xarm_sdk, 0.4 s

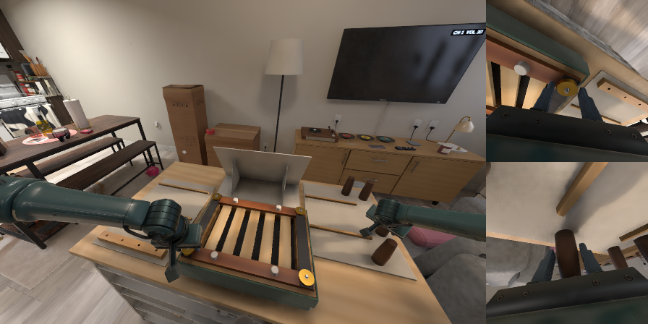R 529 -544 47, 34 -54 -77, 85 53 0, 46. L 400 167 117, 29 1 -96, -3 100 0, 45. Base. Camera 119 1 582, 86 1 -52, 1 -100 0
right.set_servo_cartesian([528.7, -543.6, 46.7, 179.7, 39.5, 121.8])
right.set_gripper_position(359)
left.set_servo_cartesian([399.5, 166.5, 116.8, 179.9, 16.8, -178.2])
left.set_gripper_position(346)
base.move(0.0, 0.0, 0.0)

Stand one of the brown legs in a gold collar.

right.set_servo_cartesian([528.6, -543.6, 46.9, 179.6, 39.5, 121.7])
right.set_gripper_position(196)
left.set_servo_cartesian([399.4, 166.5, 117.1, 179.9, 16.8, -178.2])
left.set_gripper_position(401)
base.move(0.1, 0.2, 0.0)
